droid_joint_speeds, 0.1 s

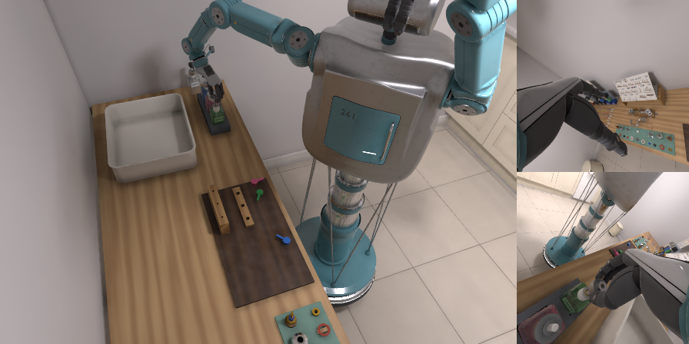R joints 54 105 -143 59 8 77 6, -37 -631 165, 1 0 -100, 39 92 1, 27, tips 15 24 124, 24 66 125, 6 67 126. L joints 152 -9 -59 19 66 -110 27, 415 60 867, 19 0 -98, -98 0 -19, 96, tips 15 12 123, 21 -106 124, 4 -106 125. Torso joints 435. Base. Camera 1007 134 1133, -59 -31 -75, -47 88 0

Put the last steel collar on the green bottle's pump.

[-1.21, -0.60, 0.05, -0.18, 1.26, 0.17, -0.61, 0.87, 0.000, 0.000, 0.000, 0.000, 0.000, 0.000, 0.000, 0.000, 0.000, -0.03, 0.03, 0.00, 0.07, 0.00, -0.01, 0.04, 0.00, 0.000, 0.000, 0.000, 0.000, 0.000, 0.000, 0.000, 0.000, 0.000, 0.004, 0.000, 0.000, 0.00]
